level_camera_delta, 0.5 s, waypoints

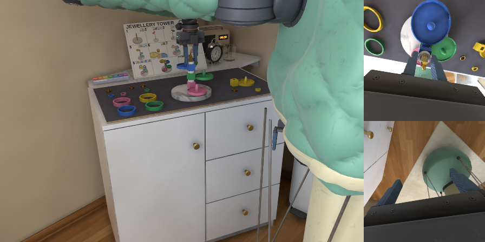R 405 674 1139, -8 98 -16, 90 0 -44, 110. L 26 364 1395, 0 100 0, 94 0 35, 30. Camera 1329, -1 42 91, 100 3 0

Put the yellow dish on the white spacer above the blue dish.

R500500500 L497495507500501500518
